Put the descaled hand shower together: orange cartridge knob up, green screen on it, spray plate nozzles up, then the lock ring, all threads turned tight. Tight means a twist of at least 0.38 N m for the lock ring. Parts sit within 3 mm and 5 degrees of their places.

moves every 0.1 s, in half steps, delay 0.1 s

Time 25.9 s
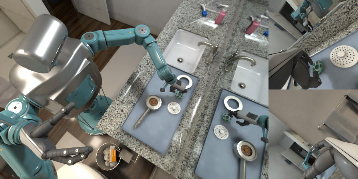C563 R465580267589491545545502411096t515488623i521606624m504606625e409648233 L568708348506600500402506519015t517474607i517432608m506457574e508648417

L503506501
L501504502
L500502500
hold
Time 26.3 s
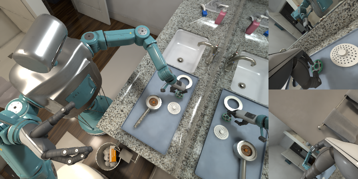C563 R465580267589491545545502411096t515488623i521606624m504606625e409648233 L569710348506600500402506519015t517474607i517432608m506457574e508649417

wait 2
L500502500
L500506500
L500510500
L502512499499500498500
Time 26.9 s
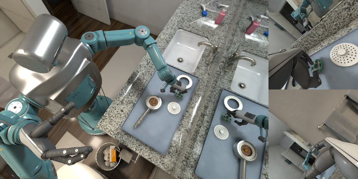C563 R465580267589491545545502411096t515488623i521606624m504606625e409648233 L569711348506600500402506519015t517474607i517432608m506457574e508649417

L501512497
L501510497
L500510500
L500510500
